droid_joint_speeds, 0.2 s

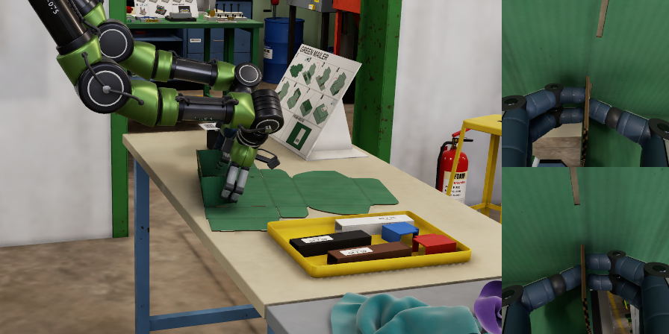R joints -5 23 62 43 -93 107, 538 -95 821, -32 4 -95, -12 -99 0, 0, tips 0 -7 128, 12 7 131, -12 8 130. L joints -2 32 47 39 -99 91, 567 143 823, -31 3 -95, -12 -99 0, 0, tips 0 7 127, 12 -7 130, -12 -7 129. Torso joints 688. Base. Camera 162 -1833 1384, 23 94 -26, 97 -23 3

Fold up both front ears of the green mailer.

[0.00, 0.01, -0.01, 0.00, 0.00, 0.00, 1.00, 0.000, 0.000, 0.000, 0.000, 0.000, 0.000, 0.000, 0.000, 0.000, 0.00, 0.01, -0.02, 0.00, 0.01, -0.01, 1.00, 0.000, 0.000, 0.000, 0.000, 0.000, 0.000, 0.000, 0.000, 0.000, 0.000, 0.007, -0.121, 0.32]
